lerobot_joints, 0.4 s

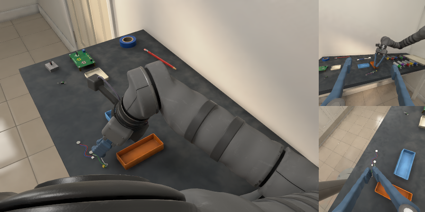R joints 24 51 -36 123 -140 85 -38, 457 -163 56, 25 49 -84, 89 -46 0, 4. L joints 27 56 -38 108 -54 56 -100, 476 111 218, 11 -99 -7, -99 -11 -8, 124. Camera -9 -274 586, 74 -4 -67, -8 -100 -3
{"right_j1.pos": 23.9, "right_j2.pos": 51.2, "right_j3.pos": -36.2, "right_j4.pos": 123.2, "right_j5.pos": -139.7, "right_j6.pos": 84.8, "right_j7.pos": -38.5, "right_grip.pos": 3, "left_j1.pos": 26.9, "left_j2.pos": 55.6, "left_j3.pos": -37.9, "left_j4.pos": 108.4, "left_j5.pos": -54.4, "left_j6.pos": 55.8, "left_j7.pos": -100.4, "left_grip.pos": 100}

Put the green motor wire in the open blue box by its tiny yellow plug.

{"right_j1.pos": 19.5, "right_j2.pos": 49.7, "right_j3.pos": -36.4, "right_j4.pos": 122.4, "right_j5.pos": -143.0, "right_j6.pos": 81.8, "right_j7.pos": -37.7, "right_grip.pos": 6, "left_j1.pos": 26.9, "left_j2.pos": 55.6, "left_j3.pos": -38.0, "left_j4.pos": 108.4, "left_j5.pos": -54.4, "left_j6.pos": 55.8, "left_j7.pos": -100.3, "left_grip.pos": 100}
